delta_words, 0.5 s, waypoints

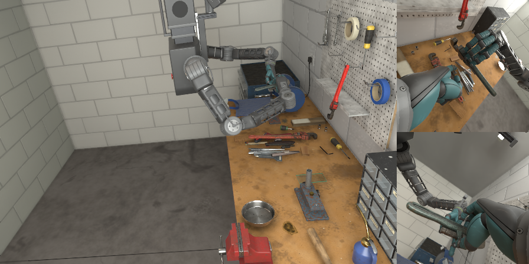R 396 678 1729, 0 43 90, 1 -90 43, 29, tips 11 18 124, 28 60 125, 5 65 125, -11 71 122. L 328 697 1804, -76 51 -40, -65 -59 48, 0, tips 27 -84 87, 27 -143 97, 5 -40 64, -10 -37 59. Camera 1061, -5 48 88, 99 11 0

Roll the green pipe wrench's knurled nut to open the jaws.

R up 1 tipaway 0 close 15t509549480i492479490m500490496r500493498 L right 1 up 1t500500500i500500499m500500500r500500500
